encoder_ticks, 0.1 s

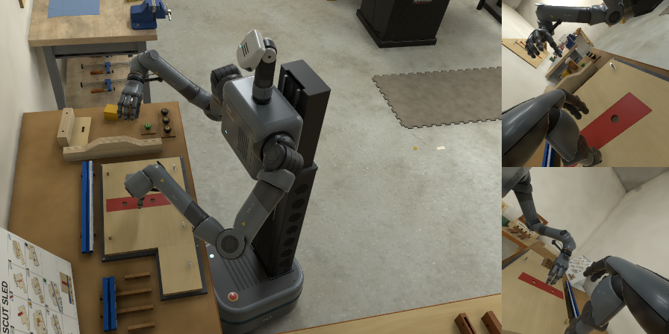R joints -11 25 48 126 109 -96 -48, 386 -354 202, 33 51 -80, 42 67 61, 92, tips 17 -8 123, 28 100 125, 6 101 125, -17 101 121. L joints 43 31 -51 109 74 -68 -36, 465 -79 73, 8 -9 -99, 22 97 -7, 66, tips 16 -5 123, 27 -87 125, 6 -88 125, -13 -40 67. Torso joints 651. Base. Camera 726 1074 1454, -36 -59 -72, -89 45 8
1924,2332,2593,3486,3284,955,1506,92,17,-8,123,28,100,125,6,101,125,-17,101,121,2536,2402,1473,3293,2885,1276,1638,66,16,-5,123,27,-87,125,6,-88,125,-13,-40,67,651,0,0,2048

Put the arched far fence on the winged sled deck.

1982,2458,2493,3403,3226,935,1489,72,17,4,123,27,88,125,6,89,125,-16,90,121,2485,2473,1547,3360,2925,1285,1659,66,17,-5,123,27,-88,125,6,-88,125,-13,-41,67,651,0,0,2048
